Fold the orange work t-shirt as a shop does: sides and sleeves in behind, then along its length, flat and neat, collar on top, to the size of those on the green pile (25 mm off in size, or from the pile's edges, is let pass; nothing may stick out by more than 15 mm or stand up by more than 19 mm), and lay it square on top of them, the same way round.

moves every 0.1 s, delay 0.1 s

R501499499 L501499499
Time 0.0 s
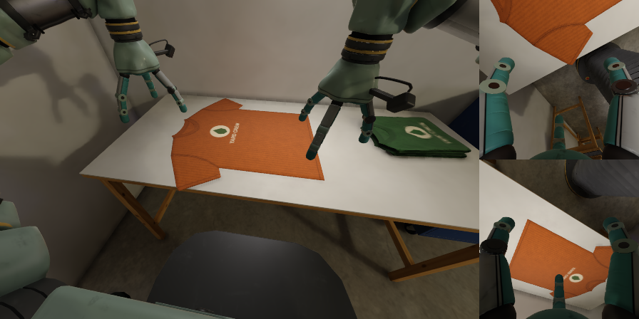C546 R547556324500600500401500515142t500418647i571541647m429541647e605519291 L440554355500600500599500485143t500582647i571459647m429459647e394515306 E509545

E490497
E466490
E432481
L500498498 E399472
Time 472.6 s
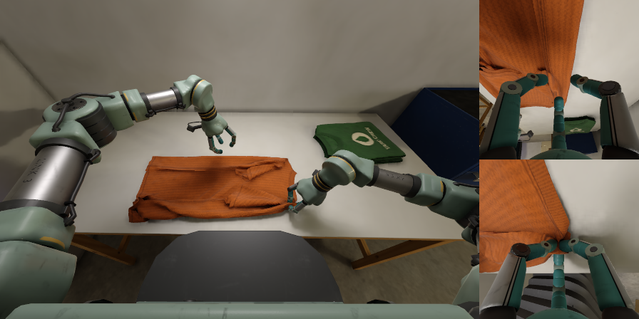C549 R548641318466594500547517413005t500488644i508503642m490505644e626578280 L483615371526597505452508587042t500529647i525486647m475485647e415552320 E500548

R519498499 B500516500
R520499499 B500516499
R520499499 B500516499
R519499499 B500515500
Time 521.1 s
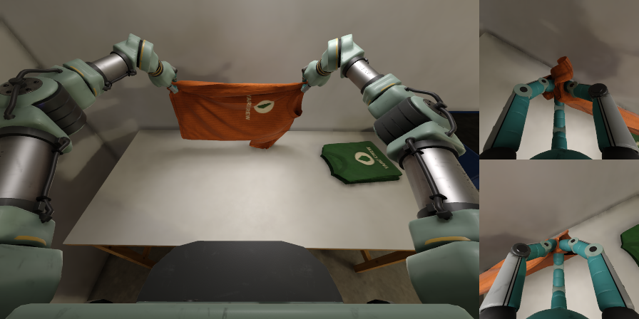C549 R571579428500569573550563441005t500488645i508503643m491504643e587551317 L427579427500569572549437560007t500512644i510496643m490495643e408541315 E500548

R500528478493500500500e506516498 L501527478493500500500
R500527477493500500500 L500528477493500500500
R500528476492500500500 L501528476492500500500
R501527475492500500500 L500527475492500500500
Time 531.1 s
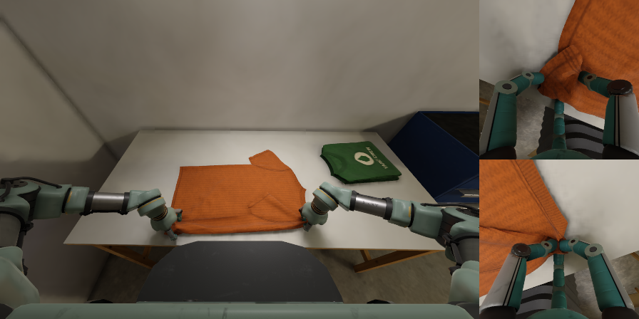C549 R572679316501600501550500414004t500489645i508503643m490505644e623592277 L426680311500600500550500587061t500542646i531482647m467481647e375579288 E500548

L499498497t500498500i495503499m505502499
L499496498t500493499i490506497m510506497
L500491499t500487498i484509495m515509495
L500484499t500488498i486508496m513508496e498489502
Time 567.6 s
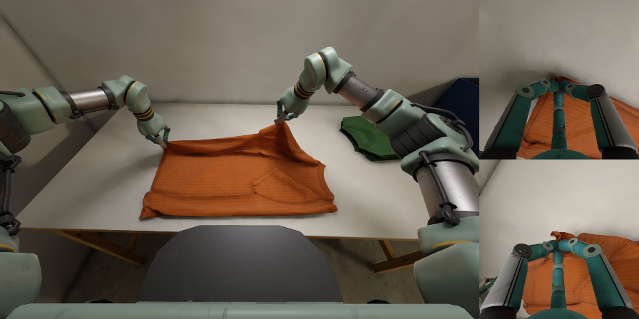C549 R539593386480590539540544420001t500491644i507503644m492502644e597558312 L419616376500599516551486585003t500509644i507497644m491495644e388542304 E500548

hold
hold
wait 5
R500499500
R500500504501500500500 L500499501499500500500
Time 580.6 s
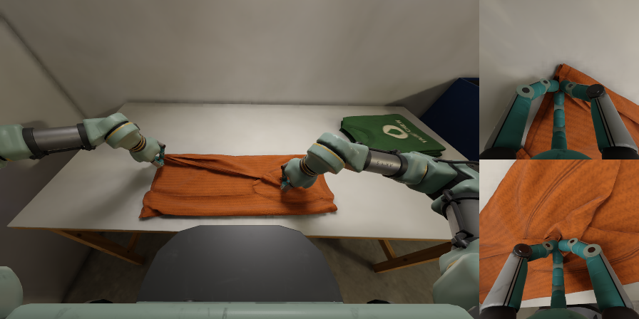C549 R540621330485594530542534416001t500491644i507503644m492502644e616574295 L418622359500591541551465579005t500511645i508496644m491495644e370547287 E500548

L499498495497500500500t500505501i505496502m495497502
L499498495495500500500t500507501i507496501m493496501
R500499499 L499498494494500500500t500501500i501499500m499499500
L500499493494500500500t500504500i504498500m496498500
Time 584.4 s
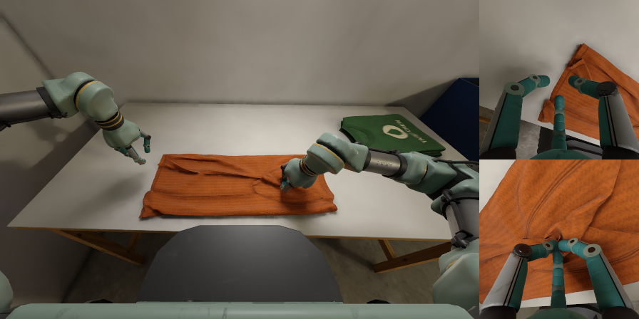C549 R540621330485594530542534416001t500491644i507503644m492502644e616574295 L413604348500599513551489585037t500526647i523487647m477487647e370535284 E500548

L516508509495500500500t500506500i505497500m495497500
L516509509495500500500t500503500i503499500m497498500
L515510508495500500500t500507500i506497500m494497500
L515512507495500500500t500502500i503499500m497499500
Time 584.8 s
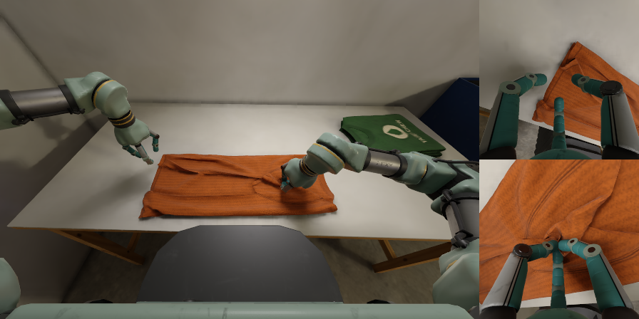C549 R540621330485594530542534416001t500491644i507503644m492502644e616574295 L417607351500600507551494586048t500532647i527484647m473484647e375535291 E500548

L513513506496500500500t500507500i506496500m494497500
L511514504496500500500t500502500i503498500m497498500
L508514502t500507500i506496500m494496500
L506515500
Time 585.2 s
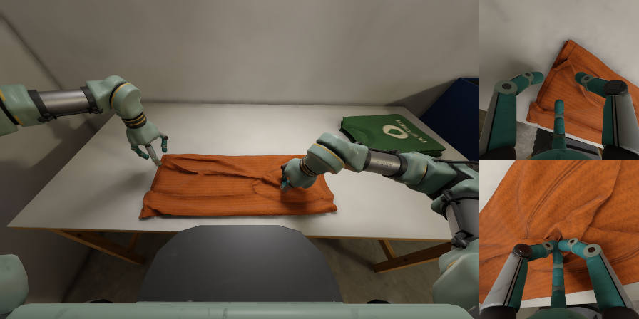C549 R540621330485594530542534416001t500491644i507503644m492502644e616574295 L422612353500600502551499586060t500538647i533481647m467481647e380537297 E500548

L504516500m496498499
L503516499
L502517499500500500500
L502516499
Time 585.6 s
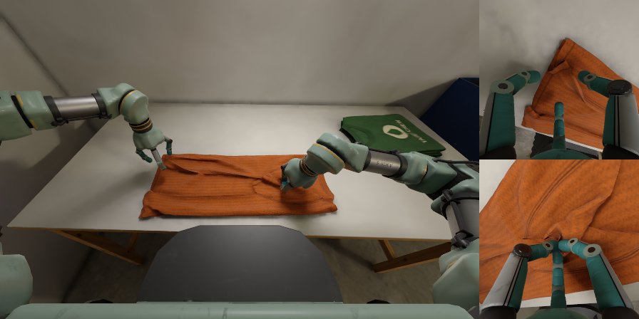C549 R540621330485594530542534416001t500491644i507503644m492502644e616574295 L423617353500600500551500586069t500542647i536479647m463479647e382540299 E500548

L501516499
L501513499
L499509494
L498504490
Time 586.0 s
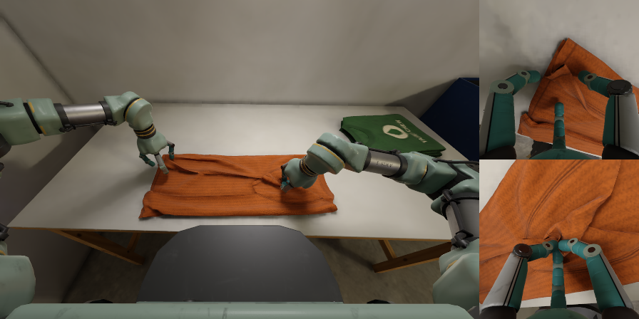C549 R540621330485594530542534416001t500491644i507503644m492502644e616574295 L424623353500600500551500586070t500542647i537479647m463479646e382543300 E500548

L496500486
L496499485
L495498485
L496499485
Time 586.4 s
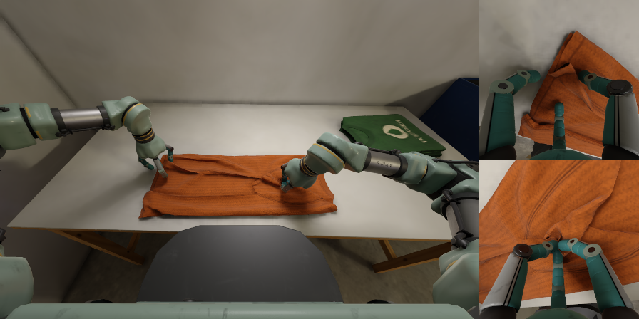C549 R540621330485594530542534416001t500491644i507503644m492502644e616574295 L423624350500600500551500586070t500542647i537479647m463479646e380544298 E500548

L495499485
L496499484
L496498485
L496498485
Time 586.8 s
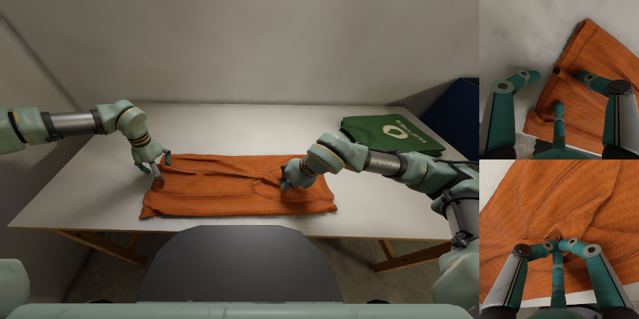C549 R540621330485594530542534416001t500491644i507503644m492502644e616574295 L421624345500600500551500586070t500542647i537479647m463479646e377544294 E500548

L496499485
L495499485
L496499484
L496498485
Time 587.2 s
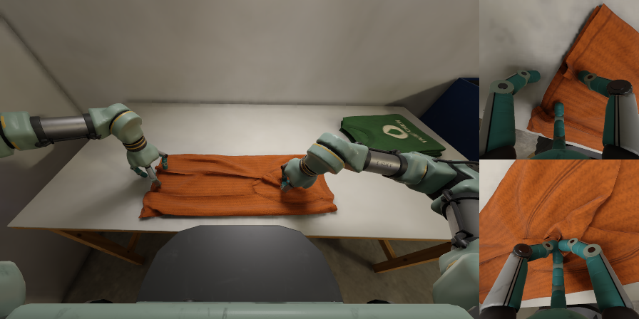C549 R540621330485594530542534416001t500491644i507503644m492502644e616574295 L420624341500600500551500586070t500542647i537479647m463479646e374544291 E500548

L496498485
L496498485
L495499485
L496499484
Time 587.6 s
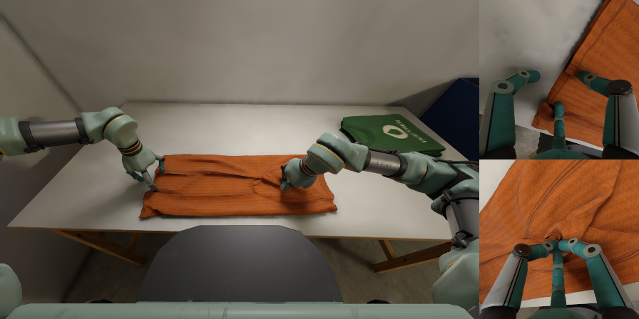C549 R540621330485594530542534416001t500491644i507503644m492502644e616574295 L418624336500600500551500586070t500542647i537479647m463479646e371544287 E500548

L496499484
L496498485e495497492
L495493488
L495486491t500498500i498501500m502501501
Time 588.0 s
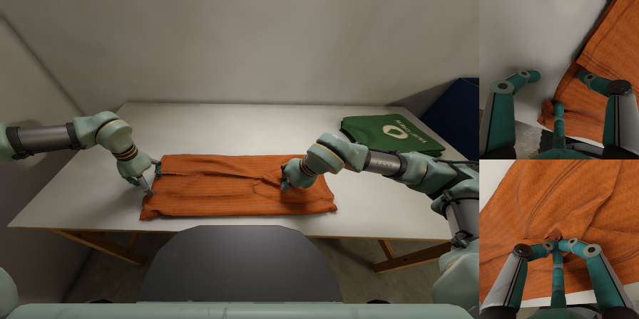C549 R540621330485594530542534416001t500491644i507503644m492502644e616574295 L417624331500600500551500586070t500542647i537479647m463479646e369544284 E500548

L494477496t500496499i495503499m504502500
L492470501i497502499m503501500
L491465509t500496499i495503499m505502499
L489463516t500491498i489506497m511506497
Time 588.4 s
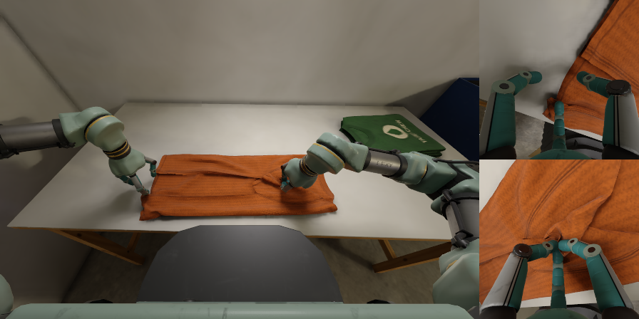C549 R540621330485594530542534416001t500491644i507503644m492502644e616574295 L414618330500600500551500586063t500539646i533481646m465480647e367541281 E500548

L491464522t500500501i499501500m501501500
L493467524t500493499i491505498m509505498
L496476518t500502502i504498502m497499502
Lm498499501
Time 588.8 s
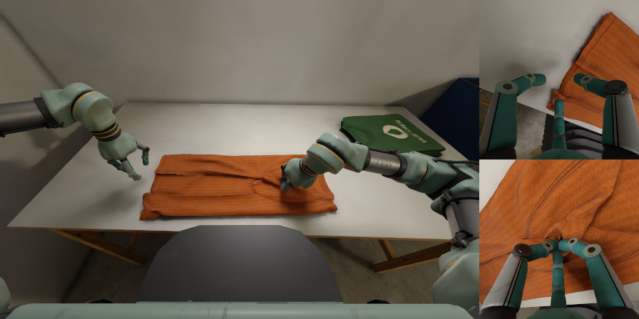C549 R540621330485594530542534416001t500491644i507503644m492502644e616574295 L411607336500600500551500586051t500535646i528484645m471483645e368536281 E500548

Lt500503501
L501498500
hold
hold
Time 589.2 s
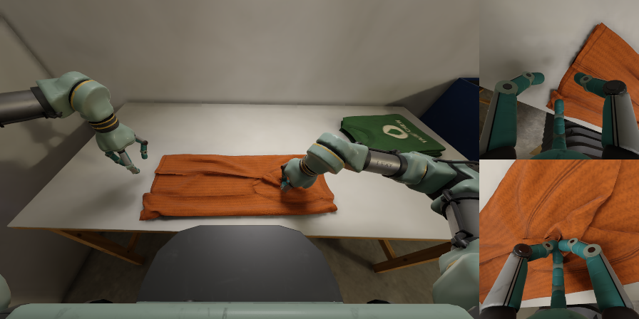C549 R540621330485594530542534416001t500491644i507503644m492502644e616574295 L411604339500600500551500586055t500536647i531482647m470482646e369534282 E500548

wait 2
Rt500517490i478488483m522490484
Rt500515492i480490486m519491487
Rt500514492i481491487m518492488
Rt500510494i485493490m515494491
Rt500502498i495498497m505500497
Rt500492501i507505502m494506502
R500498499t500493502m494506503
R500497499t500486502i513509502m487510503
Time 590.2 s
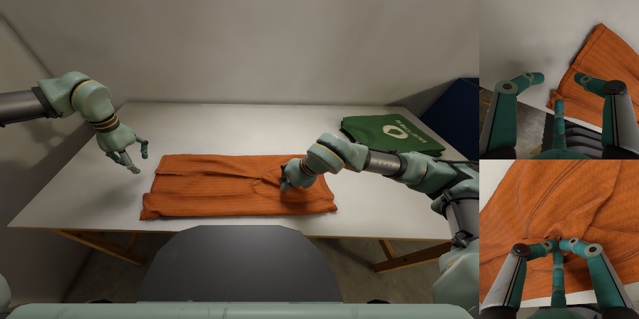C549 R540621330485594530542534416007t500487645i510505645m490505644e616574295 L411604339500600500551500586055t500536647i531482647m469482646e369534282 E500548

Rt500495502i506504502m494504502
R501496499t500491501i508505501m491505501
R501495499t500498500i502502500m498501500
R501493499t500494500i506503500m494503500
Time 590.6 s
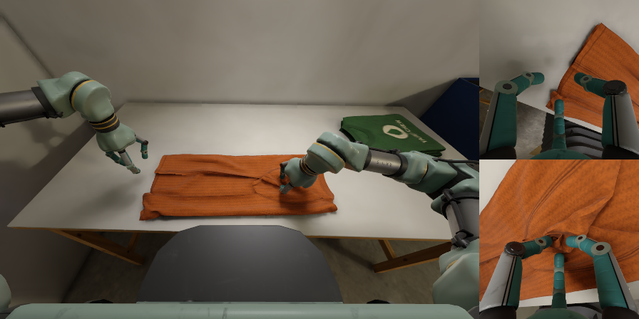C549 R540621330485594530542534416030t500477647i519511647m480511647e616574295 L411604339500600500551500586055t500536647i531482647m469482646e369534282 E500548

R500490499t500499500i502501500m499501500
R500488500499500499500t500494500i505503500m495503500
R500486500496500498500t500499500i502501500m499501500
R500485501494500497500t500494500i505503500m495503500
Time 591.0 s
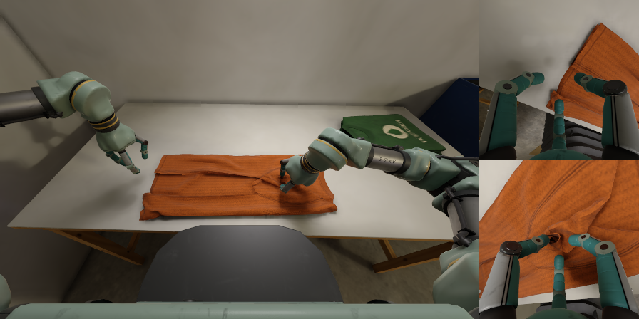C549 R540618330485594530542533416039t500472647i523514647m477514647e616572296 L411604339500600500551500586055t500536647i531482647m469482646e369534282 E500548

R500483502492500496500t500499500i502501500m498501500
R500482503491500495500t500494500i505503500m495503500
R500481503490500495500t500499500i501501500m498501500
R500480504489500495500t500494500i505503500m495503500
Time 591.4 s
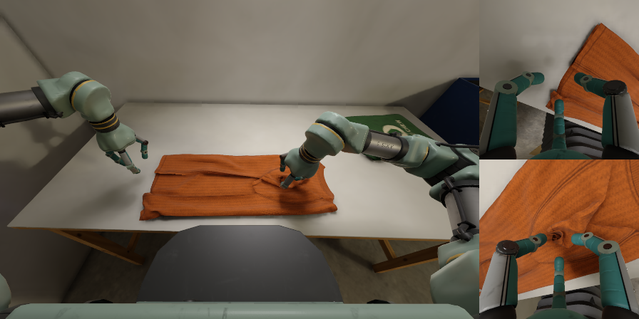C549 R540613331490597521543524413047t500468647i527516647m473516647e614567300 L411604339500600500551500586055t500536647i531482647m469482646e369534282 E500548

R501480504489500495500t500499500i501501500m498501500
R502481505490500494500t500494500i505503500m495503500
R502482505490500495500t500499500i501501500m499501500
R503484505491500495500t500495500i505503500m495503500
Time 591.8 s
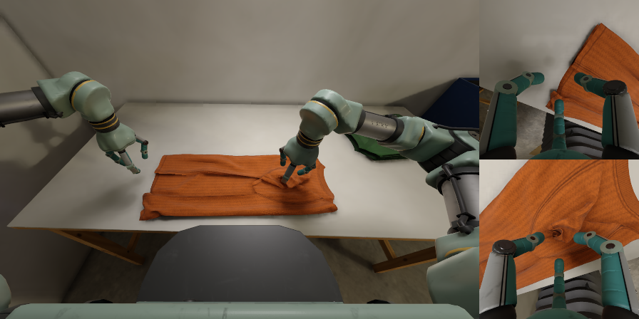C549 R540607332496599509544510411056t500464647i531518647m469518647e609560304 L411604339500600500551500586055t500536647i531482647m469482646e369534282 E500548

R503485504492500496500
R502489503
R502493501497500499500
R501497500
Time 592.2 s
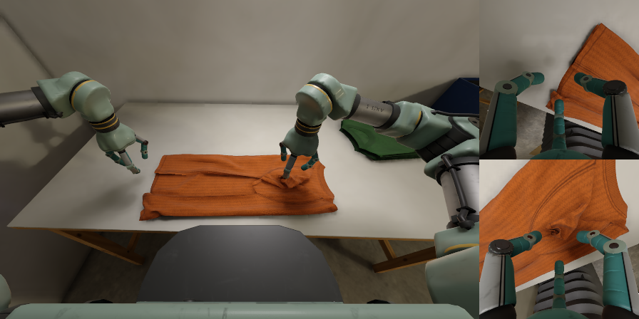C549 R541603334500600501545501410064t500460647i535520647m465520647e606555307 L411604339500600500551500586055t500536647i531482647m469482646e369534282 E500548

hold
hold
R500501503497495501500t500502500i498499500m502498500
R499503508494489502500t500505499i495497499m506496499
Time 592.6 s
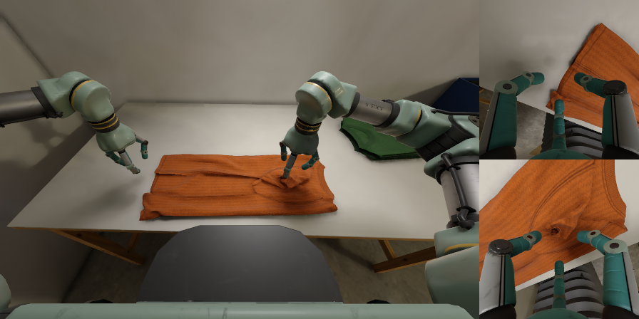C549 R541602334500600500545500411065t500460647i535520647m465521647e606554308 L411604339500600500551500586055t500536647i531482647m469482646e369534282 E500548

R499506512492485502500t500504500i497498500m503498500
R499507514491484503500t500506498i494496498m507496498
R499508515491484503500t500512497i486492496m514492496
R499509514490483503500t500504500i496498500m504498500
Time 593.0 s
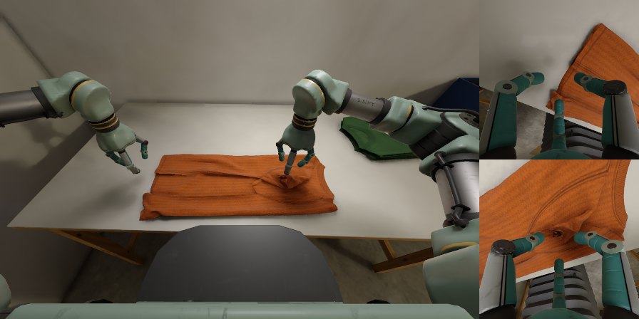C549 R541605338498600490558493419052t500466646i530517646m471517646e603554309 L411604339500600500551500586055t500536647i531482647m469482646e369534282 E500548

R499511513490483503500t500500501i500500501m501500501
R499512511490483503500t500504500i496497500m505497499
R500513508491484503500t500500501i500500501m501500500
R500514505491484503500t500506499i493496498m507496498e483507509
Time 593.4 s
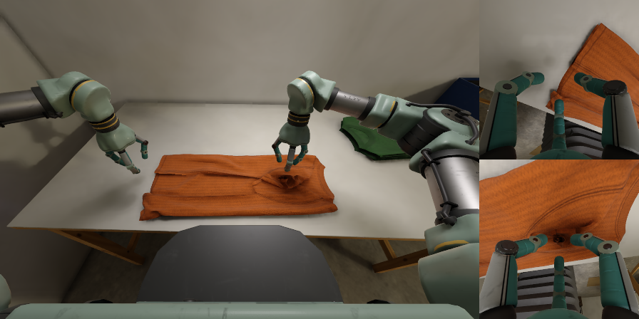C549 R540608342498598478573487433038t500472646i524514645m478513645e599554312 L411604339500600500551500586055t500536647i531482647m469482646e369534282 E500548

R500515502491484503500t500501501i500500501m499500502
R500516500491484503500t500504499i495497499m504497499
R501516499494488503500t500510496i488493495m511493495
R501516499t500500501i501501501m498501501
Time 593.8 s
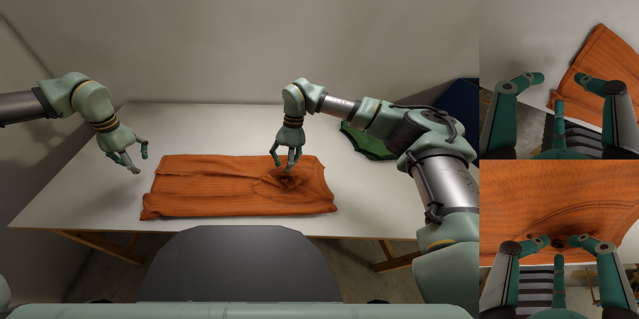C549 R540614343499595468584483449031t500475646i520512645m480511645e594556315 L411604339500600500551500586055t500536647i531482647m469482646e369534282 E500548

R501515498499498501500
R501515498
R501514497
R501512497t500499500
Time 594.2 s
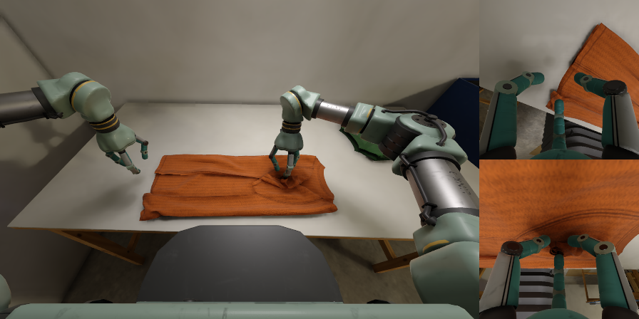C549 R540619342499594466586483452034t500475647i521513646m478512646e593558315 L411604339500600500551500586055t500536647i531482647m469482646e369534282 E500548

R501508493
R501504488
R501501483
R501499482
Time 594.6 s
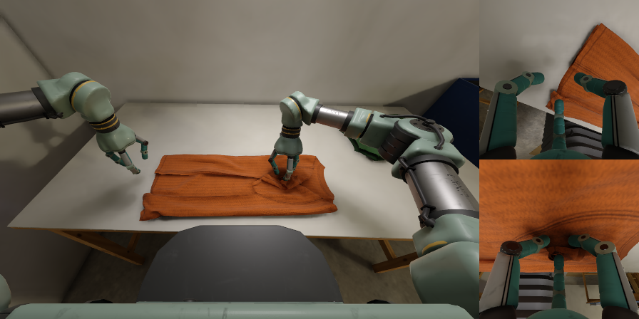C549 R540622340499594466586483452035t500474647i522513646m478513647e594561314 L411604339500600500551500586055t500536647i531482647m469482646e369534282 E500548

R502499481
R501499482
R501499481
R501499482
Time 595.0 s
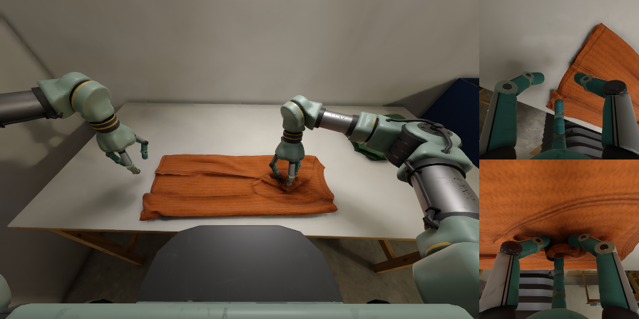C549 R540622334500594466586483452035t500474647i522513646m478513647e597562312 L411604339500600500551500586055t500536647i531482647m469482646e369534282 E500548

R502499481
R501499481
R502499481
R501499482
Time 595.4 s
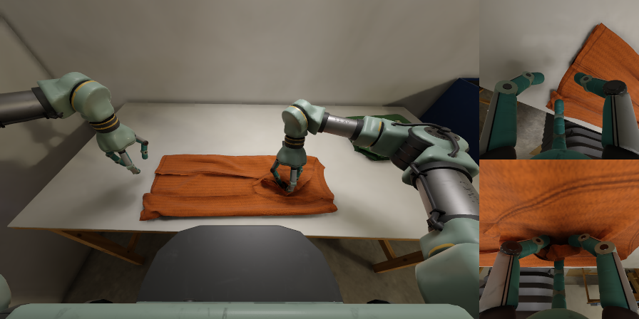C549 R540622329500594466586483452036t500474647i522513646m478513647e600563311 L411604339500600500551500586055t500536647i531482647m469482646e369534282 E500548

R501499482
R501499482
R502499481
R502499481
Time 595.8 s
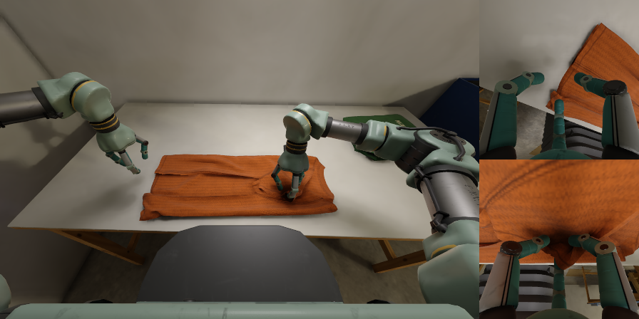C549 R541622323499594466586483452036t500474647i522513646m478513647e602564309 L411604339500600500551500586055t500536647i531482647m469482646e369534282 E500548

R501498482
R501498482
R501499482
R501499481
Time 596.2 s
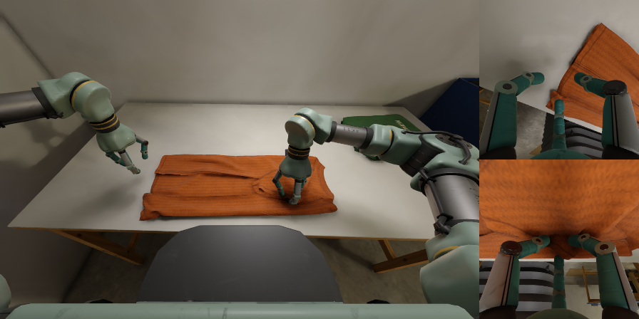C549 R541622317499594466586483452036t500474647i522513646m478513647e605565307 L411604339500600500551500586055t500536647i531482647m469482646e369534282 E500548

R501499481
R501498482
R501493486
R501487490
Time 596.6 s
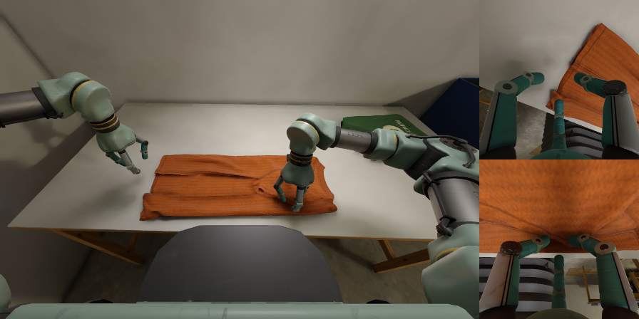C549 R541622312499594466586483452036t500474647i522513646m478513647e607566306 L411604339500600500551500586055t500536647i531482647m469482646e369534282 E500548

R501478495
R501470498
R505463502
R510458506e504474500
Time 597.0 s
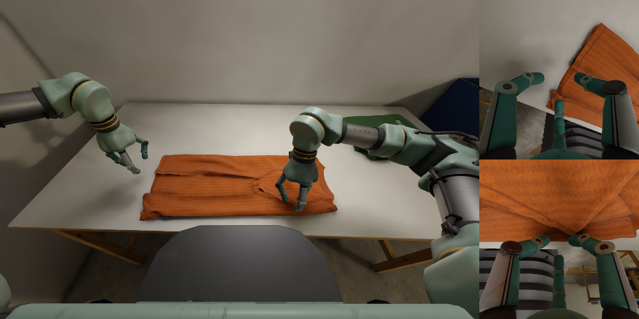C549 R541615310499594466586483452036t500474647i522513646m478513647e607564305 L411604339500600500551500586055t500536647i531482647m469482646e369534282 E500548

R514457510e506472498
R515460512e504473498
R511471509e502481499
hold
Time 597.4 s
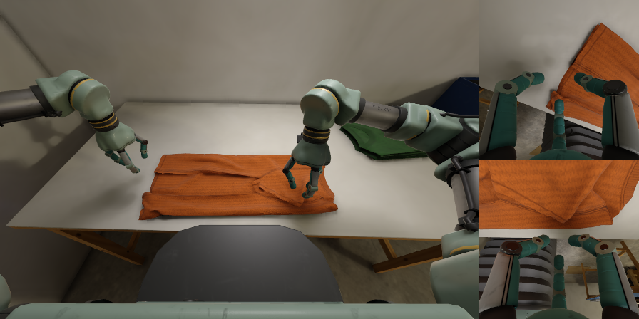C549 R545601314499594466586483452036t500474647i522513646m478513647e609554305 L411603339500600500551500586055t500536647i531482647m469482646e369534282 E500548

hold
hold
hold
hold
B500494500
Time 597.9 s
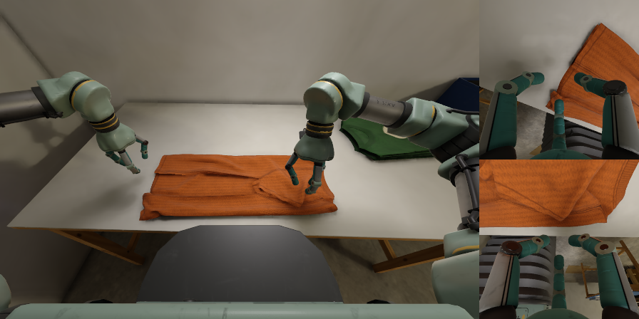C549 R546599314499594466586483452036t500474647i522513646m478513647e610552305 L411604339500600500551500586055t500536647i531482647m469482646e369534282 E500548

B500484500
B500472500
B500462499
B500452498
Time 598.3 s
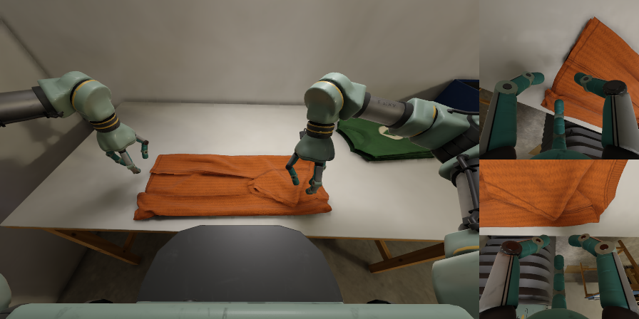C549 R547599314500594466586483452036t500474647i522513646m478513647e610552304 L412604339501600500551500586055t500536647i531482647m469482646e369534283 E500548

B500444499
B500437499
B500434499
B500432498
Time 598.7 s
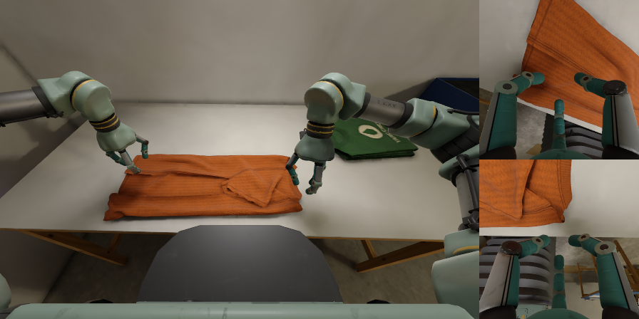C549 R547599314500594466586483452036t500474647i522513646m478513647e607552304 L411604339500600500551500586055t500536647i531482647m469482646e366534282 E500548

B500432499
B500433499
B500437499
B500443498
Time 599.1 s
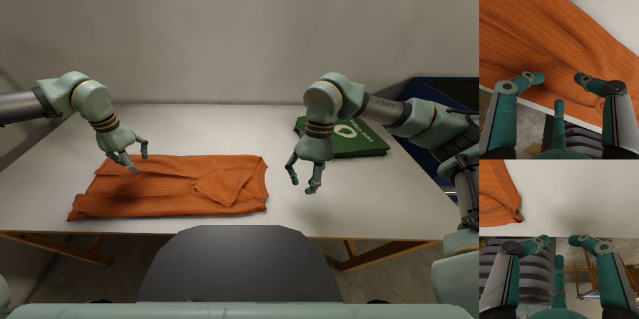C549 R546600314499594466586483452036t500474647i522513646m478513647e606552305 L411604339500600500551500586055t500536647i531482647m469482646e365534282 E500548

B500451499
B500460499
B500470499
B500481499
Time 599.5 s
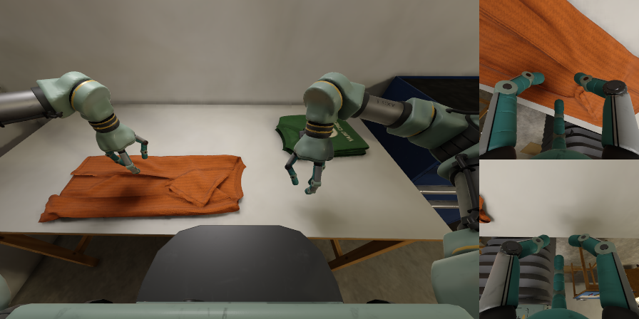C549 R546600314499594466586484452036t500474647i522513646m478513647e606552305 L410604339500600500551500586055t500536647i531482647m469482646e366534282 E500548

hold
hold
hold
hold
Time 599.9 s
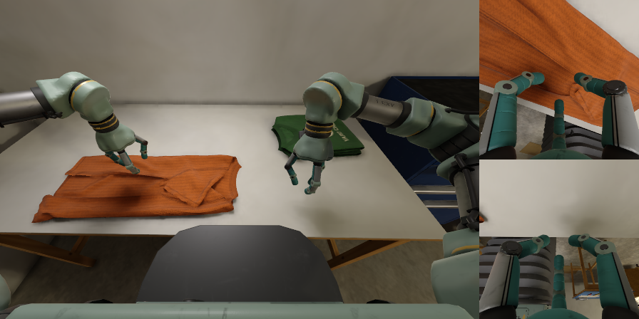C549 R546599314499594466586483452036t500474647i522513646m478513647e609552305 L410604339500600500551500586055t500536647i531482647m469482646e369534282 E500548

hold
hold
hold
hold
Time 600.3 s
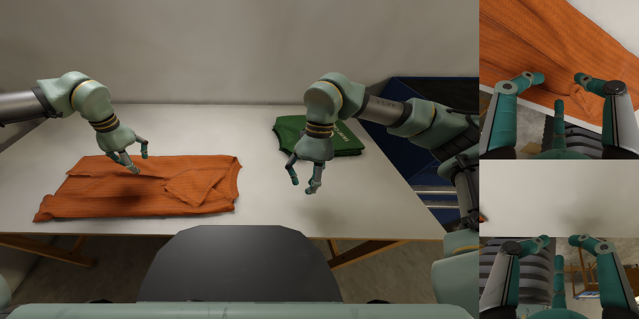C549 R546599314499594466586483452036t500474647i522513646m478513647e609552305 L411604339500600500551500586055t500536647i531482647m469482646e369534282 E500548

hold
R494499498502503500500t500499500i501500500 L507499502500495500500t500498500i498501500m501500500
R488499497504506499500i502501500m499501500 L514499505500490500500t500499500i499500500m500500501
R483499496505508499500t500499500 L521498507500486500500t500496499i495503499m505503499
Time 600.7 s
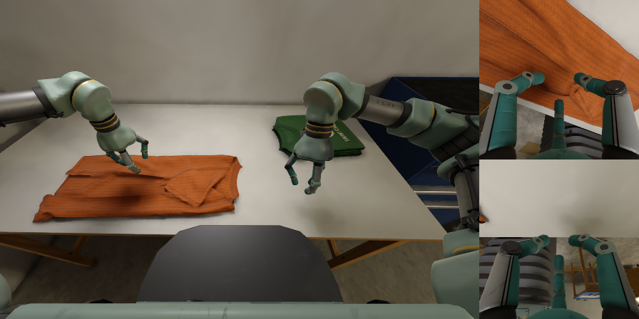C549 R545599314499594467586484451036t500474647i522513646m478513647e610552305 L412604339500600500549500587054t500535647i530483647m470482646e370534283 E500548

R480499495506509498500t500499500m498501500 L524498508500485500500t500498500i499501500m502501500
R478499495506509498500t500499500m499501500 L526498509500485500500t500496499i496502499m504502499
R476499494506508498500t500498500i501500500m499501500 L527499510500485500500t500499500i500500501m500500501
R475500495506509499500 L529499510500485500500t500497499i496502499m504502499
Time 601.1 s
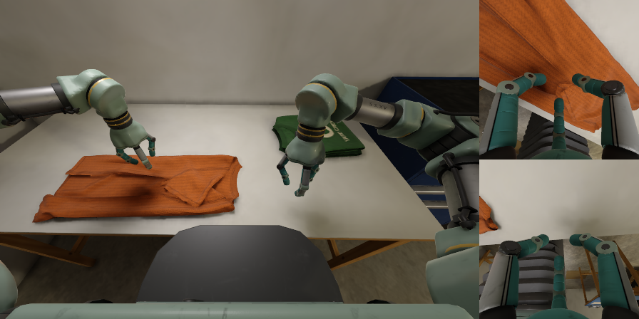C549 R538600313498596473580485442039t500472647i524514646m476514647e606554307 L419604342500600500533500594047t500532646i527484646m473484646e373534288 E500548

R475500495506509499500i501501500m499501500 L531499511501484500500t500501500i499500500m500501500
R474501495506509499500 L532499510500484500500t500497500i495503499m505503499
R473500496506509499500t500499500i501501500m498501500 L533499511500484500500t500502501i501500501m499500501
R472500496506509499500 L534499510500485500500t500498500i496502499m503502499
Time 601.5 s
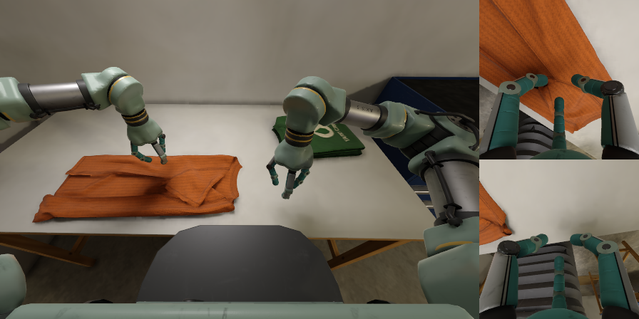C549 R530600312498598480573488433042t500471647i525515646m475515647e600556311 L429604346500600500516500599042t500530646i524486646m475486646e379534295 E500548

R471501496506509498500m499500500 L535500510500485500500t500500501i502499501m499499501
R471501496506508498500 L536500510501485500500t500499500
R471502496506508498500 L536500510501485500500m498499501
R471502497506509499500 L537500510501485500500
